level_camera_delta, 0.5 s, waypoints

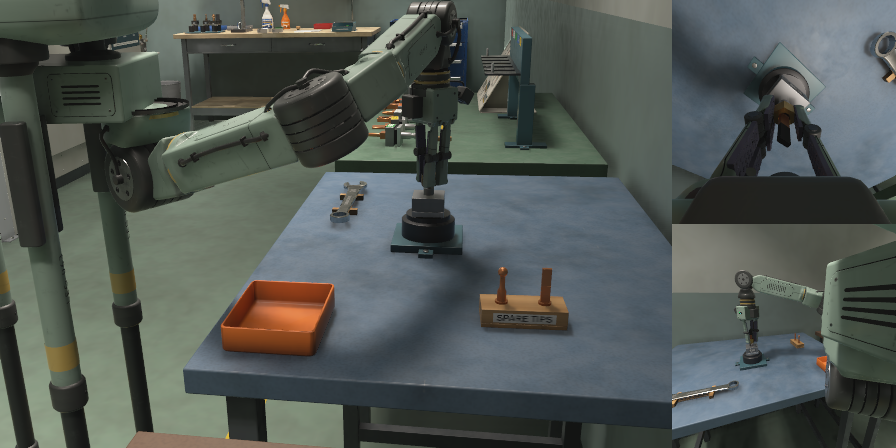R 151 308 1180, 0 100 0, -50 0 86, 23. Base. Camera 1292, -1 32 95, 100 2 0

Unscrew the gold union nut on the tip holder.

R500500501500459500515
